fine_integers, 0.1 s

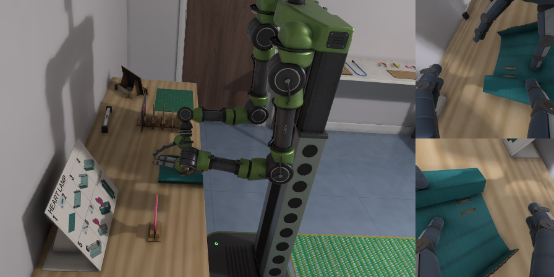R 446 -75 51, 54 46 -70, 84 -31 45, 126, tips 0 -75 145, 12 74 147, -12 74 147. L 440 23 98, 57 -62 -53, -78 -22 -58, 126, tips 0 75 145, 12 -74 147, -12 -74 147. Base. Camera 443 1379 1098, -10 -85 -53, -99 5 10
44627,-7463,5141,-22303,-18427,-12068,12610,0,-7523,14462,1151,7450,14684,-1152,7379,14710,44019,2293,9834,19057,-19428,14994,12610,0,7476,14546,1152,-7393,14695,-1151,-7357,14695,0,0,0

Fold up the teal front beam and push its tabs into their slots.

44334,-7439,4023,-22373,-18788,-12341,12610,0,-8810,13810,1152,7441,14691,-1152,7370,14716,44085,2124,9517,19075,-19432,15073,12608,0,7729,14421,1152,-7384,14702,-1152,-7449,14704,2,7,2
